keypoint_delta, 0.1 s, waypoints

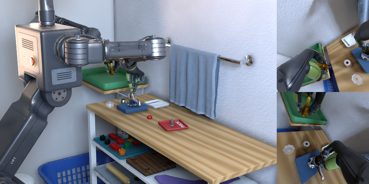R -30 573 2041, -1 100 0, 37 0 93, 0, tips 14 37 124, 24 51 126, 6 49 124, -9 41 61, -21 40 55. L -143 507 2177, 0 100 1, -75 0 -66, 20, tips 14 -29 124, 23 -65 125, 5 -64 126, -10 -43 56, -22 -42 51. Base. Camera 681, 0 28 96, 100 0 0

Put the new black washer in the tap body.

R500507498500499503500499503t501505499i499496499m500499500r500499500l500500500 L500500499512501510489501491t500482494i499508497m500511495r500500500l501501500 B500500500
